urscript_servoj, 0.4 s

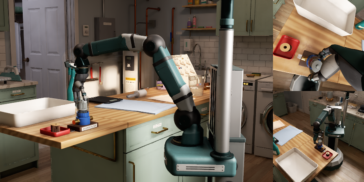R joints 18 20 80 79 38, 539 -119 125, -33 50 -80, 45 -66 -60, 68, tips 16 6 124, 22 88 125, 4 90 125. Torso joints 479. Base. Camera 188 1520 425, 6 -99 -15, -100 -6 0
servoj([0.3111, 0.3529, 1.4035, 1.3762, 0.6667])
rq_move(74)
set_thumb([0.016, 0.006, 0.124])
set_index([0.022, 0.088, 0.125])
set_middle([0.004, 0.090, 0.125])
set_torso([0.479])
set_base([0.000, 0.000, 0.0000])

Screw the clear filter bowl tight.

servoj([0.3220, 0.2564, 1.5409, 1.3459, 1.5539])
rq_move(113)
set_thumb([0.017, 0.041, 0.119])
set_index([0.020, 0.066, 0.124])
set_middle([0.004, 0.078, 0.123])
set_base([0.000, 0.000, -0.0003])
